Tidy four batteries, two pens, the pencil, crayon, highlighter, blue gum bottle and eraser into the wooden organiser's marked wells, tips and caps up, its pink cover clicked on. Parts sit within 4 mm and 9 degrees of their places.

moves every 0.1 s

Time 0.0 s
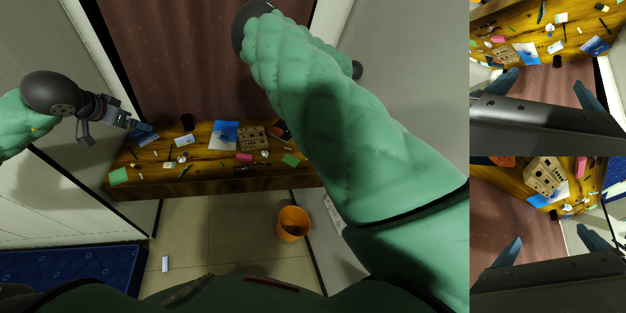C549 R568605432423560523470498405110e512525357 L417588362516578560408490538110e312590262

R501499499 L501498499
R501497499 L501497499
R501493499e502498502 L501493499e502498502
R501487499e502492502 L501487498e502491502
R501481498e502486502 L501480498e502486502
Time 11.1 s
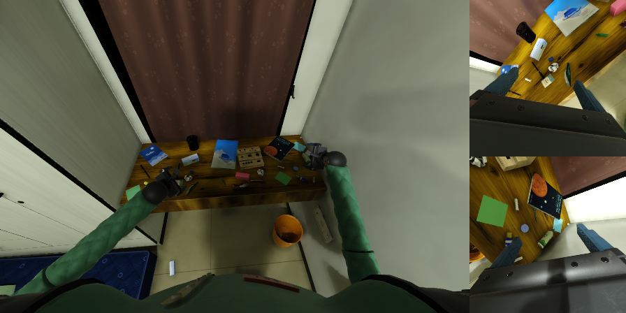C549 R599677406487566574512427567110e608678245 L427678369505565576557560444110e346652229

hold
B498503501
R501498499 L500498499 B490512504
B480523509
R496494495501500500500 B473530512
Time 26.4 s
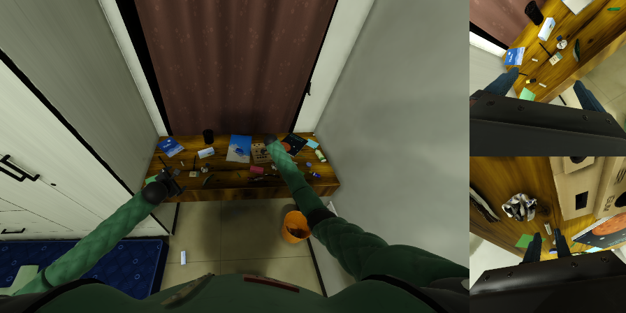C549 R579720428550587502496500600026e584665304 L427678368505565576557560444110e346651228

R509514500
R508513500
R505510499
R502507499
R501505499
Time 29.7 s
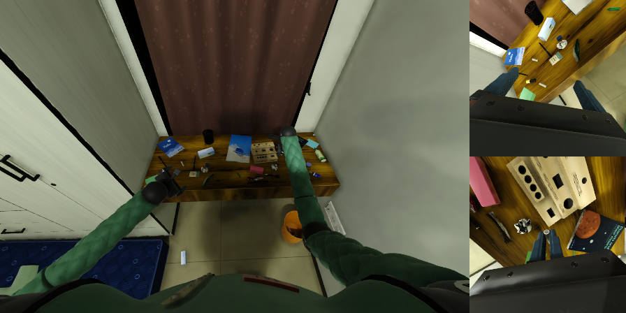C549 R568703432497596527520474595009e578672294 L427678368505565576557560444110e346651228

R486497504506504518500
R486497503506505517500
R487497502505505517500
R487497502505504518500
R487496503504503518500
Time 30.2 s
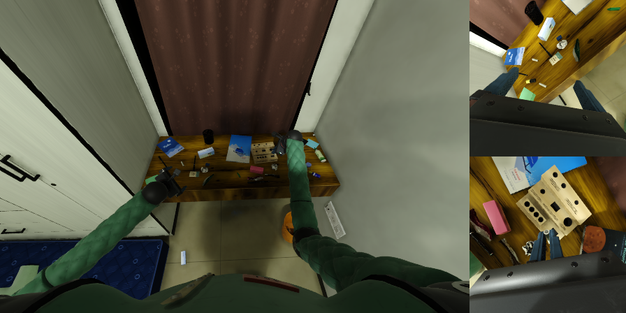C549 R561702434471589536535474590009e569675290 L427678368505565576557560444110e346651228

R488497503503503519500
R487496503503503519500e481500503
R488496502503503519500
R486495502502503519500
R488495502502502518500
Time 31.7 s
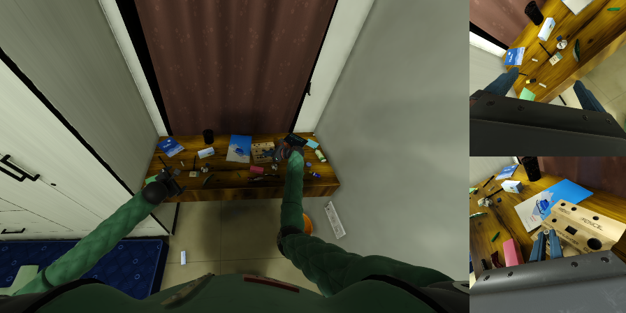C549 R547709438426550545552500585009e554674291 L427678368505565576557560444110e346651229

R501501499
hold
hold
hold
R500501499500500501500
R500503498
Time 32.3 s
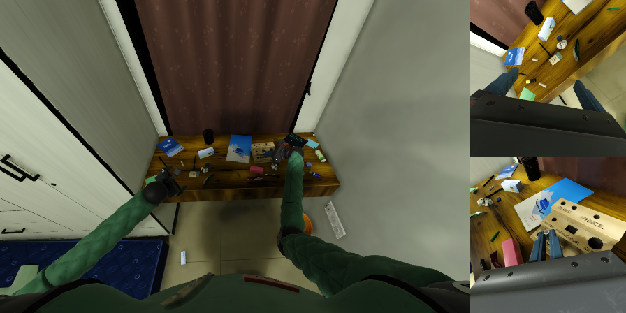C549 R547710438426550545552500585009e554674291 L427678368505565576557560444110e346651229

R500504498
R501504499
R501502499
hold
hold
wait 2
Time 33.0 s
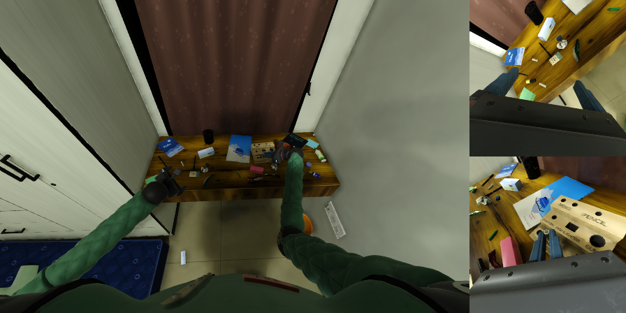C549 R547712437426550545552501585009e554674291 L427678368505565576557560444110e346651228

R501502499
R501506499
R501508499
R500508499500500500510
R501504499501500500508
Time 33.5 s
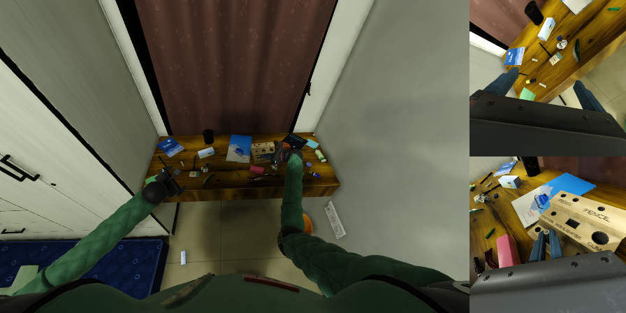C549 R547716437426550545552501585009e554674291 L427678368505565576557560444110e346651229

hold
hold
R501498499
R505494497
R510488494499500501500
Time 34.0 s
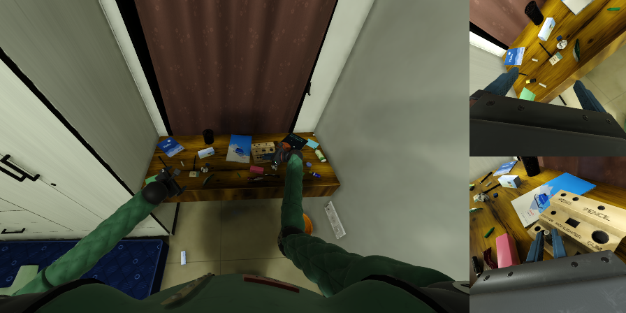C549 R547716437426549545552500585017e555675291 L427678368505565576557560444110e346651229

R515481491498501501500e502500499
R517477491496503502500
R516483494491505504500
R514494497487507506500
R513499498485509507500
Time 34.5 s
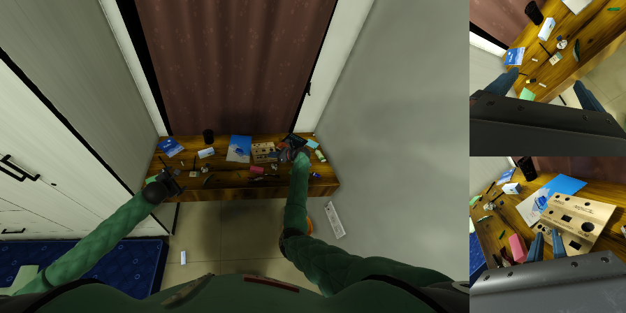C549 R555708434426551544558514580017e556675290 L427678369505565576557560444110e346651229

R513500498485509507509
R512500498485509507500
R512501498485509506500
R513501498485510506500
R513500498485510506500
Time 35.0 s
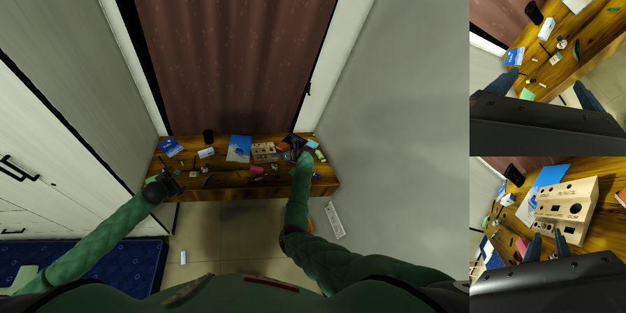C549 R562709433427554542567543560026e556674292 L427678368505565576557560444110e346651228

R512500498486509507500e498494511
R512501498486509506500
R512501498485510506500
R513500498485510506500
R512500498485510506500
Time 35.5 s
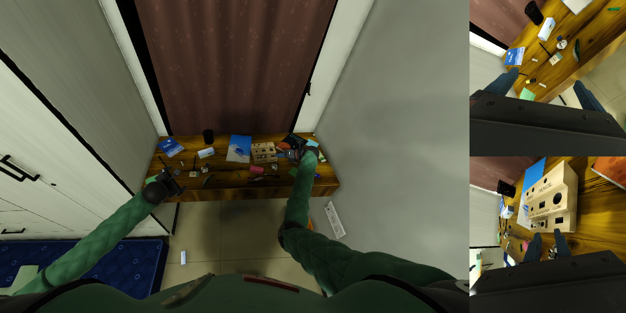C549 R568710432428557540569564532026e555672296 L427678368505565576557560444110e346651228

R513500498485510506500
R512500498486510505500
R512500498486511505500
R513501498486511506500
R513501498486511506500
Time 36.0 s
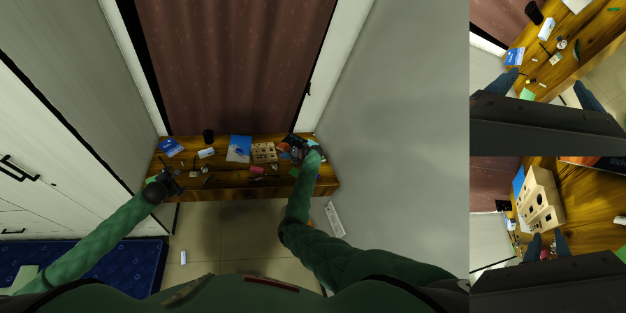C549 R575711432430560538565576499026e555670299 L427678368505565576557560444110e346651228

R513501498485511505500
R512500498486510505500e500493513
R513499499486511505500
R512500498486511505500
R513501498485511505500
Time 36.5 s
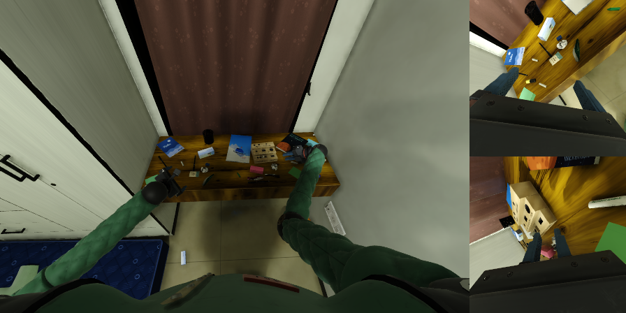C549 R581712431431563536553577466026e555668303 L427678368505565576557560444110e346651228

R513501498486512505500
R513500498486512505500
R512500498486511505500
R512500498487511505500
R513501498487512505500
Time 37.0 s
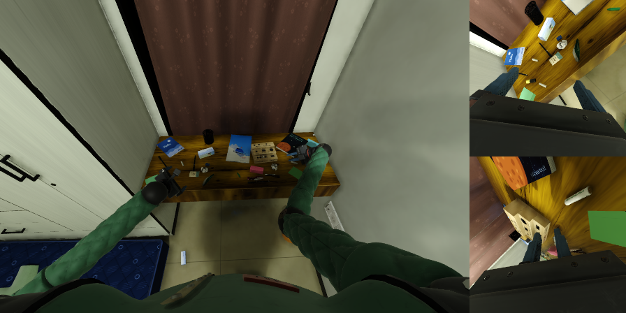C549 R587713431433566534537570439026e556666307 L427678368505565576557560444110e346651228

R513500498486512505500
R513500498486512504500
R512500498486512504500
R513500498486512504500
R513500498486512504500
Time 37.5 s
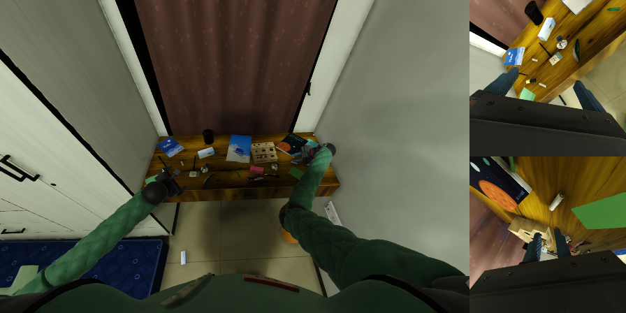C549 R593714430434568531515552416026e557663311 L427678368505565576557560444110e346651228

R513500498487513504500
R513501498487513504500
R512501498487512504500
R513500498486513504500
R513500498487513504500
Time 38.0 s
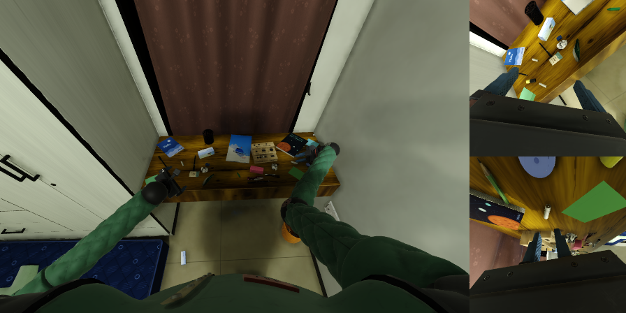C549 R601715429436571529487527405026e559660315 L427678368505565576557560444110e346651228

R513500498487513503500
R513501498487513503500
R512502498488512503500
R510504498490510503500
R507507498493507502500
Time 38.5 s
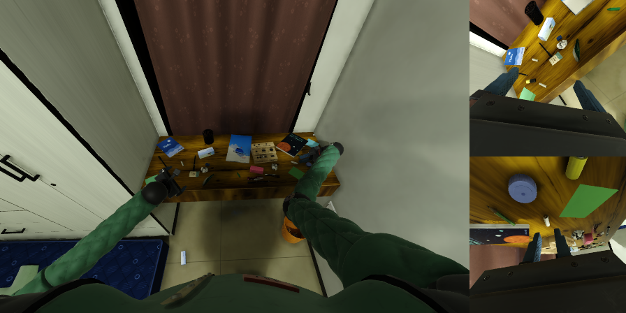C549 R607716429438574527464503407026e561657318 L427678368505565576557560444110e346651228

R504509499496504501500
R502506499
hold
hold
hold
hold
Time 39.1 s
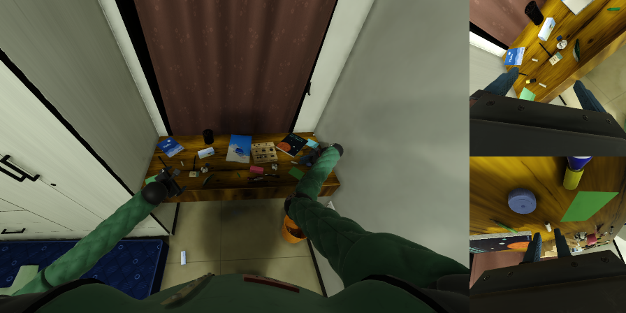C549 R608719429438574526461500408026e562657318 L427678368505565576557560444110e346651228

R497502500
R493506502
R490510503
R491512503
R493512502
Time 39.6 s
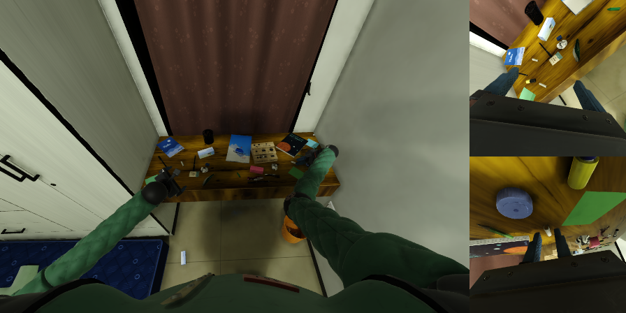C549 R603725430438574526461500408026e561657318 L427678368505565576557560444110e346651228

R497508500
R500505499
R500503499
hold
hold
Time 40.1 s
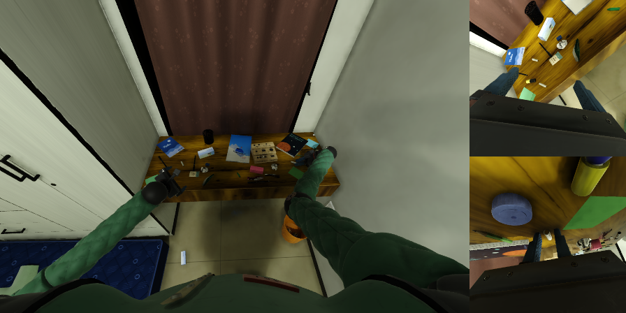C549 R603727431438574526461500408026e562657319 L427678368505565576557560444110e346651228

hold
R501501499500500500474
hold
hold
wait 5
R500494499
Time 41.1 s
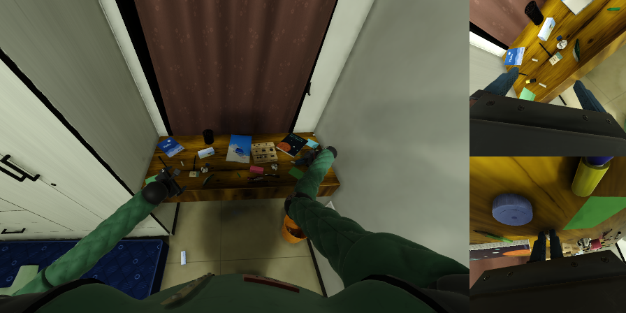C549 R603727431438574526461500408009e562657319 L427678368505565576557560444110e346651229

R499486499
R497477500504496498500
R494473500508491497500
R491480500510488496500e494499501
R490489500512487496500
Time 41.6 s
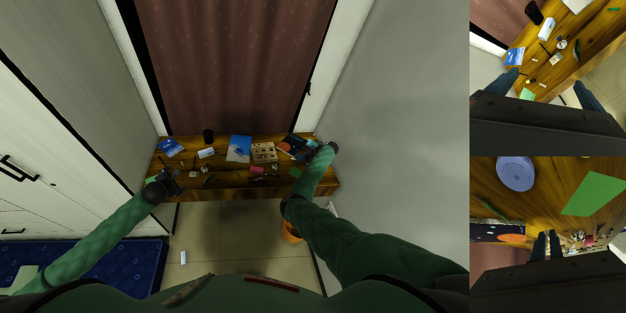C549 R601717431439574527469508405009e557658317 L427678368505565576557560444110e346651228

R489495501512487496500
R490496501512487496500
R490496501513486496500
R490497500513486495500
R490497500513487495500
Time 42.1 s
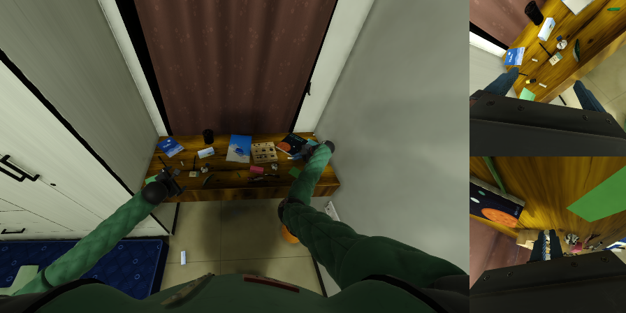C549 R595715432438573528495532405009e555661314 L427677368505565576557560444110e346651228

R489496501513487495500
R489495501513487496500
R490496500512487496500
R490497500512487495500
R490496501513487495500
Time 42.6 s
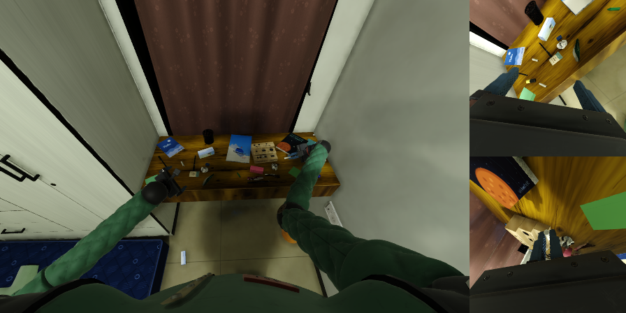C549 R588714433438572530525554420009e555663310 L427677368505565576557560444110e346651228

R490496501513487495500
R490496500513487495500
R490496500512487495500
R490496501512487495500
R489496501513487495500
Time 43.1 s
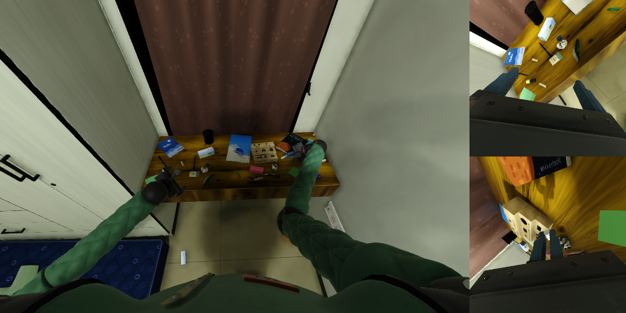C549 R582712434438572531548567443009e555666306 L427677368505565576557560444110e346651228

R489497500513487495500
R490496500513487495500
R490496501513487494500
R490496501513487494500
R490496501513487495500
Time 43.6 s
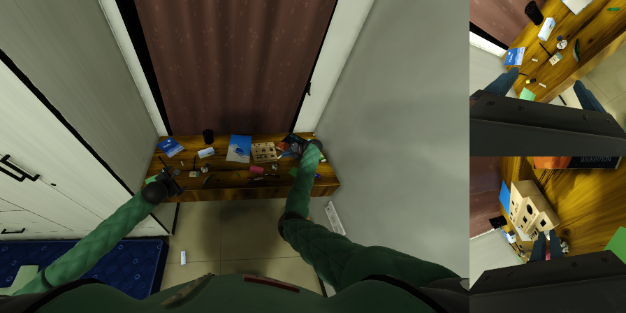C549 R576711434437571533565571472009e556668302 L427677368505565576557560444110e346651228

R490496500512487495500
R490496500512488494500e501500499
R490496501513488494500e500500499
R489496501513487494500
R490496500513487494500
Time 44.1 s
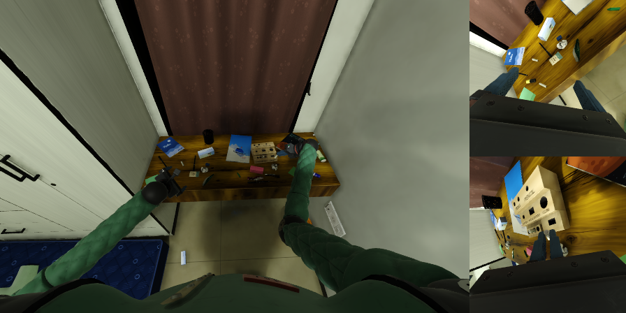C549 R570710435437570534576565506009e556670300 L427678368505565576557560444110e346651228

R490496500513488495500
R490496500513488494500
R490496501512487494500
R490496501512487494500
R489496501513488494500
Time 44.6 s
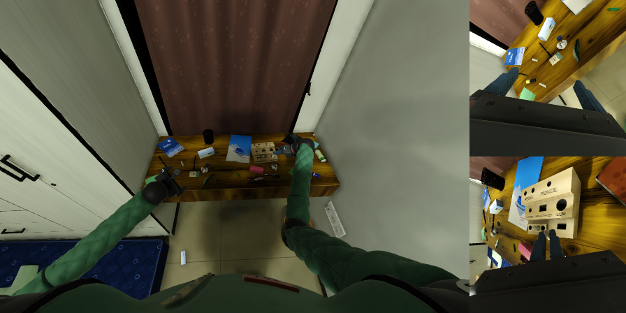C549 R564708436437569536577549541009e559672297 L427678368505565576557560444110e346651228

R489496500513488494500
R490496500513488494500
R491496501513488494500
R491496501513487494500
R490495500513487493500
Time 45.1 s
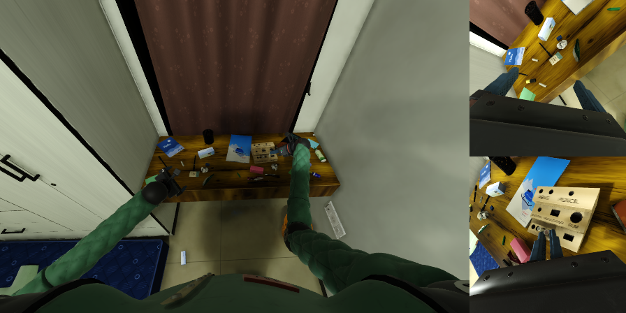C549 R558707437437568537568526568009e561673294 L427678368505565576557560444110e346651228

R489495500513488493500e501499502
R489496501512488494500
R491498501511489495500
R494503500509492496500
R497506499506495497500
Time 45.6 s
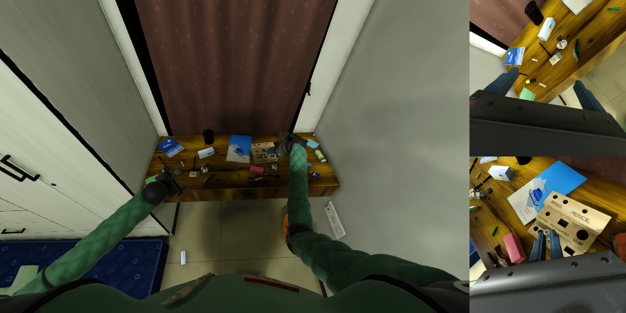C549 R552706438436567539554503584009e563674293 L427678368505565576557560444110e346651228

R499506499
R500505499
R501504499
R501503499
hold
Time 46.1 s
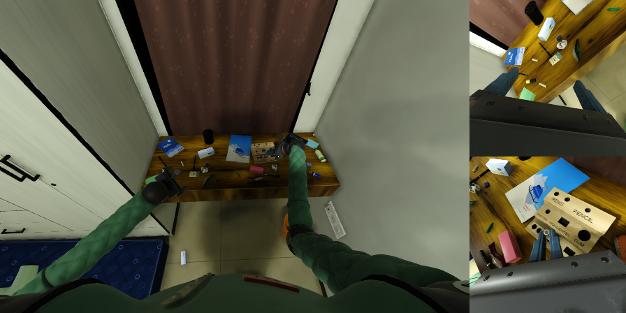C549 R552710438436567539552500585009e563674292 L427678368505565576557560444110e346651228

hold
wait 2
R500501498500500499500
R499503497500500497500
R500504498
R501505499
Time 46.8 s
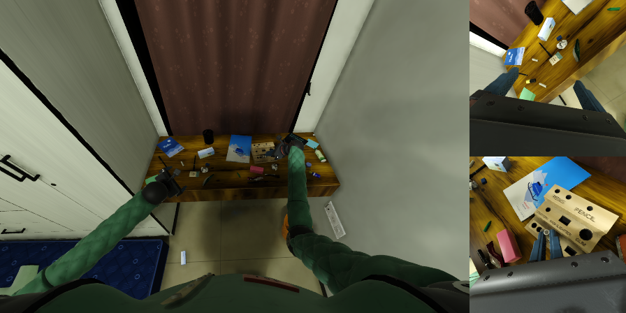C549 R551711438438568539553499585009e563674292 L427678368505565576557560444110e346651228

hold
hold
hold
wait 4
R501498498
hold
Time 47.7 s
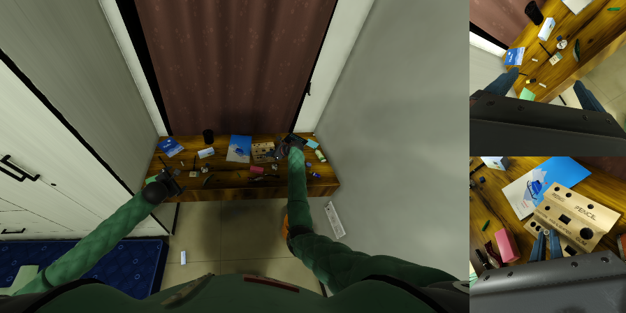C549 R551712438438568539553499585009e563674291 L427678368505565576557560444110e346651228

hold
R501502499
R500506499
R500508499
R501508498500500500510
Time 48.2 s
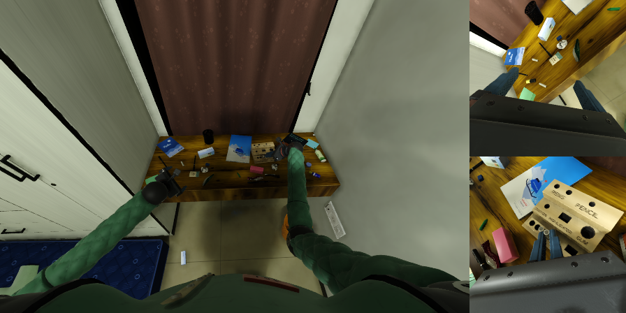C549 R551715438438568539553499585009e563674292 L427678368505565576557560444110e346651228

R501505498500500500508
hold
hold
R501497499
R504493498
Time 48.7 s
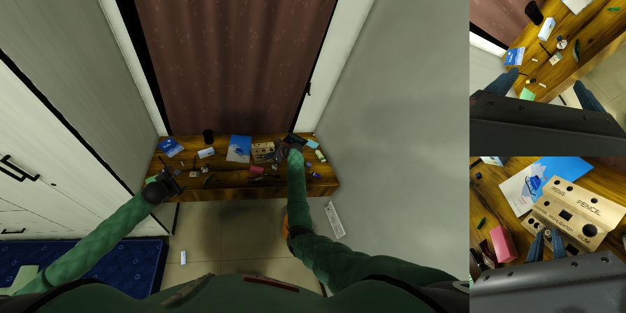C549 R551716437439569539553499585017e563674291 L427678368505565576557560444110e346651228

R508487495
R512479493e503500501
R518474493500499499500e507499503
R531483499498498496500e520493512
R545496505496496492500e532487522
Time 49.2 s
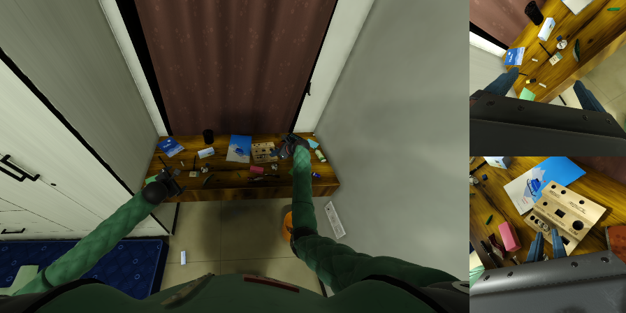C549 R558708435439570538552498585017e568674291 L427678368505565576557560444110e346651229

R551504509495495490500e536483526
R553506508495495489507e536481526
R552505508496495490500
R551504507495495490500
R552505507495495489500
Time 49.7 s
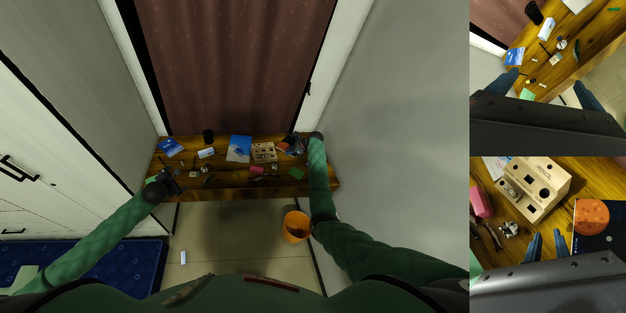C549 R588711440452584525543498590024e587665302 L427678368505565576557560444110e345651228

R552504508495495489500
R552505508495495490500
R550505507495495491500
R546506506495496491500
R539507505496496492500
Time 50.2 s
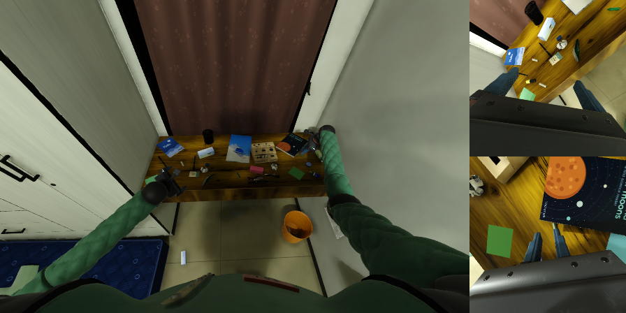C549 R615715445466593512534500594024e602650315 L426678368505565576557560444110e345651228

R523508502498497495500
R511508500
R502505499500500499500
hold
R500498499
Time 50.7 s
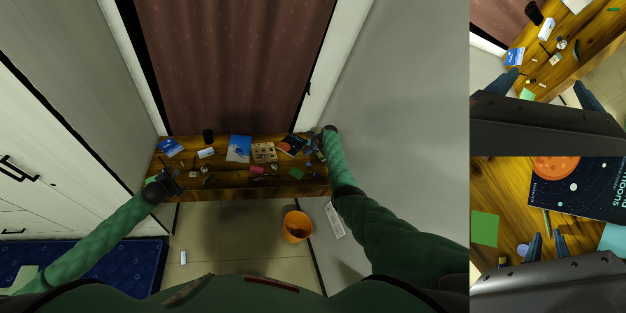C549 R621718446470595510531500595024e605646319 L426677368505565576557561444110e345651228

R500499499
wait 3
R499498499
hold
R499498499
hold
hold
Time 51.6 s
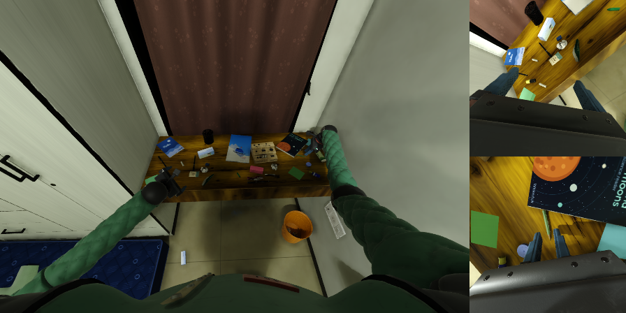C549 R621719446470595510531500595024e604645320 L426678368505565576557560444110e345651228

hold
R498503499
R496508500
R494513500
R495514501
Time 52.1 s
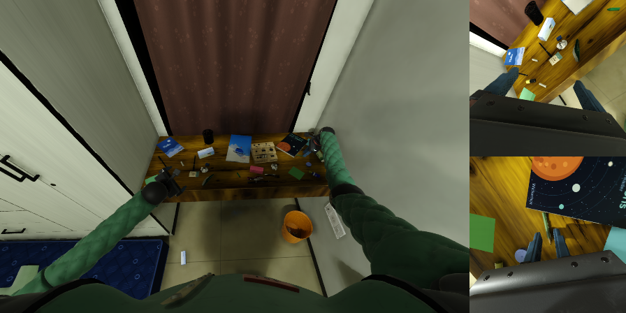C549 R620723446470595510531500595024e603645321 L426677368505565576557561444110e345651228

R496513500
R498508499
R500505498
R501502498
R500501498
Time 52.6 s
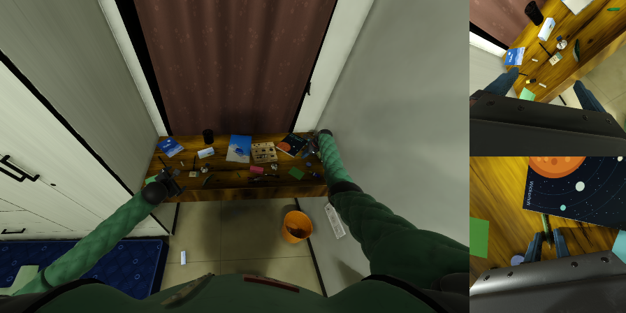C549 R619727447470595510531500595024e602644323 L427677368505565576557561444110e345651228

hold
hold
R500501498500501500476
hold
hold
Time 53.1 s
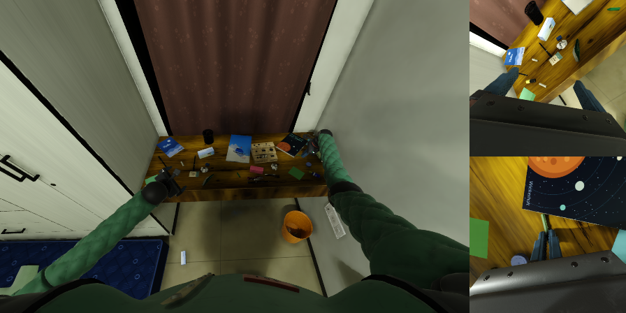C549 R619727447470595510532500595007e602644323 L427678368505565576557560444110e345651228

hold
hold
hold
R500493498
R500485498
R501472499
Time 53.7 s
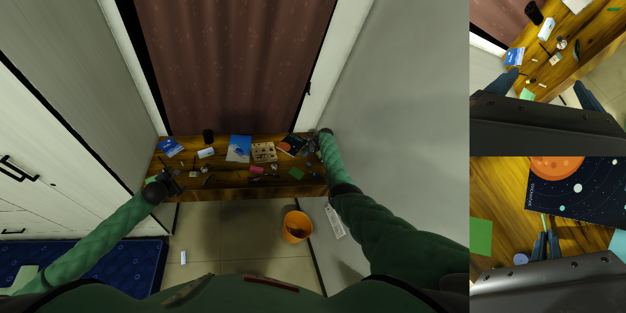C549 R619724446471595510532500595006e602645321 L426678368505565576557560444110e345651228

R500462499e500499501
R499458499500499500500
R495459499502498498500
R490467502506495495500
R483477505509493492500 L500499499
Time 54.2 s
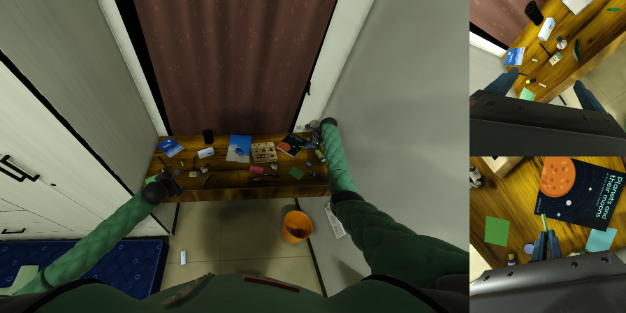C549 R617705447474596513528495596006e604649316 L426677368505565576557561444110e345651228

R479486506511491489500
R478492505511491488500
R478496505511491488500
R479496506511491488500
R479496505510491487500
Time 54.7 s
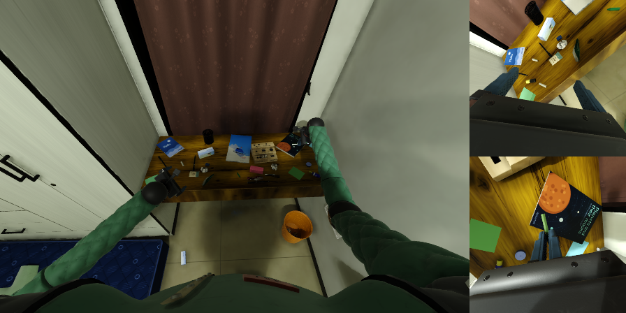C549 R604701451494595531506469595006e602656308 L426678368505565576557560444110e345651228

R479495506510491486500
R480495505509491486500
R479495505509491486500e492505498
R480494505508492485500
R478495505508492484500
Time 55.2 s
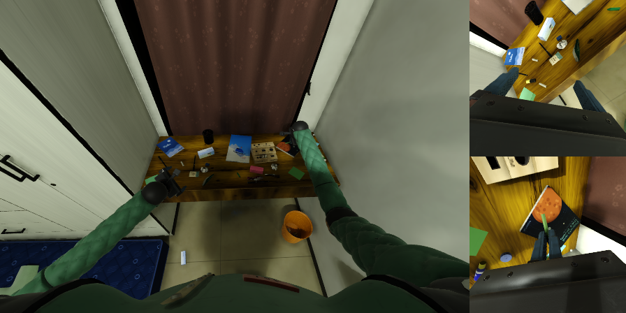C549 R594699454511589545482457589006e600660304 L426678368505565576557560444110e345651228

R480495505507492484500
R479494505506492484500
R480494505506493484500
R479494505506493484500
R479494504505494483500
